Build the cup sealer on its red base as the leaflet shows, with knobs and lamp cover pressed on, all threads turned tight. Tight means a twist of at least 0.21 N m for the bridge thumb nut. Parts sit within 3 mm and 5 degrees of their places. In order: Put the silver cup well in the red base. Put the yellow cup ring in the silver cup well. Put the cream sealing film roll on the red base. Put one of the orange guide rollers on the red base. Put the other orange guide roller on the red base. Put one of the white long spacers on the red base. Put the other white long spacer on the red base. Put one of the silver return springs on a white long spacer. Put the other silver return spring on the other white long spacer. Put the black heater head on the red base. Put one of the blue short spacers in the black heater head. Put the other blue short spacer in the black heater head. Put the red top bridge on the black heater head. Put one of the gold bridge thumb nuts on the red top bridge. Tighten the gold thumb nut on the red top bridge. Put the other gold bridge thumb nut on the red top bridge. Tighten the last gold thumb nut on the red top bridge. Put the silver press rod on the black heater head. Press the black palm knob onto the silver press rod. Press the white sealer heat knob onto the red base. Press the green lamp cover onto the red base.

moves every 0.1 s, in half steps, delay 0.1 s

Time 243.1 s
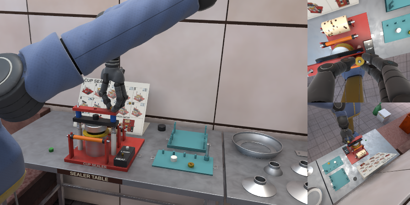C519 R459599530500600501581501441014t500480676i515518678m485517678e530481455

R499496498500594500500e506512499
R499496498500592500500
R499496498500592500500e504510500
R499496498500592500500e499498498
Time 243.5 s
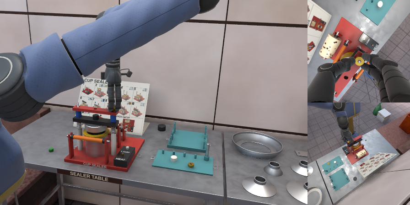C519 R459599531500600501522501403014t500480676i515517678m485517678e531483455

R499496498500590500500e498496497
R499496498500590500500
R501496497500590500500e506512499
R501496497500592500500
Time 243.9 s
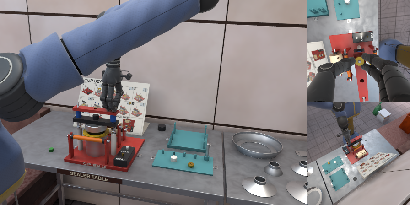C519 R459599531500600501454500411014t500480676i515517678m485517678e531483454

R500496496499592498500e506510499
R500496496499592498500
R498496497500592500500e506512499
R498496497500594500500
